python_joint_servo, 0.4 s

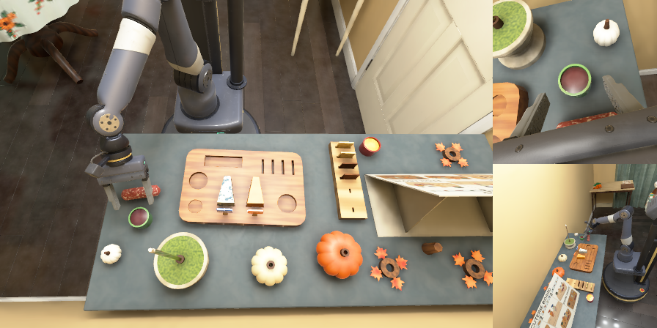R joints 23 15 99 38 35 -59, 536 -118 75, 65 11 -75, 17 -99 0, 78. Torso joints 256. Base. Camera 724 166 734, -41 3 -91, 1 100 2
arm.servo_j([0.409, 0.267, 1.733, 0.671, 0.618, -1.034])
arm.gripper.move(0.078)
torso.move(0.256)
base.move(0.000, 0.000, 0.000)

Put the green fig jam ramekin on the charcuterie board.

arm.servo_j([0.385, 0.323, 1.711, 0.693, 0.582, -1.052])
